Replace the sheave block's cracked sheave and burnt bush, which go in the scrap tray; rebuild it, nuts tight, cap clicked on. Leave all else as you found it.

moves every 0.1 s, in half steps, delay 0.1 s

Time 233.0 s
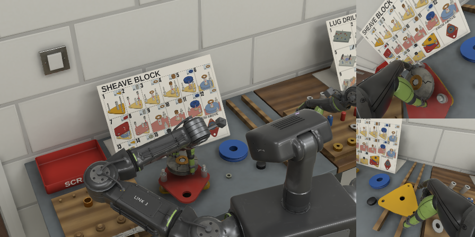C536 R588766599453586479457499590069t515490624i515604624m506544574r490540566l478539560e673742534 L485765559500600500556500417093t515506624i524396625m506400625r491460559l479461554e435729498

L494464495
L476470489t501477502r500499499l500499499e490484476
L450476480500498500500
L422484472499496498500
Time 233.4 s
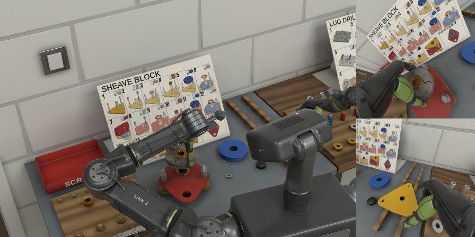C536 R588766599453586479457499590069t515490624i515604624m506544574r490540566l478539560e673742534 L483759558499600500556500417093t515506624i524396625m506400625r490459557l478460552e435726496

L402494465499494498500r500499499l500499499
L395498465
L394498468501496502500
L395496471501494502500
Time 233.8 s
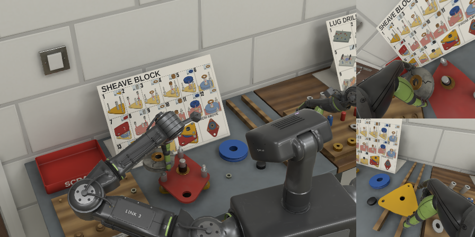C536 R588766599453586479457499590069t515490624i515604624m506544574r490540566l478539560e673742534 L461757551500600500559500419093t515506624i524396625m506400625r490458556l478458551e425732475

L394496476500494500500
L392496481500494500500
L392498487
L391496494502496501500e498508461
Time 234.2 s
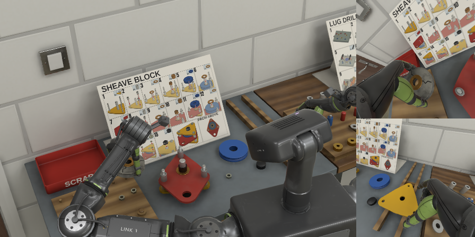C536 R588766599453586479457499590069t515490624i515604624m506544574r490540566l478539560e673742534 L441757547500600499562499421093t515506624i524396625m506400625r490458556l478458551e423735464

L392496502502494501500e500500473
L393496514501494502500
L397496525500494500500
L402498543500494500500
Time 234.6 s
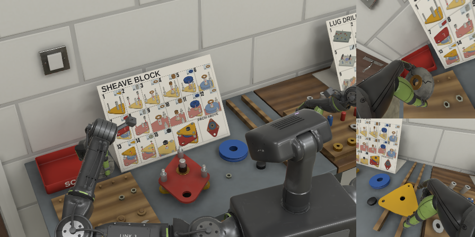C536 R588766599454586479457499590069t515490624i515604624m506544574r490540566l478539560e673742534 L418757547500600500565500424093t515506624i524396625m506400625r490458556l478458551e423736458

L409498557501496502500
L424496572501496502500
L435498583502494501500
L449516585503494503500
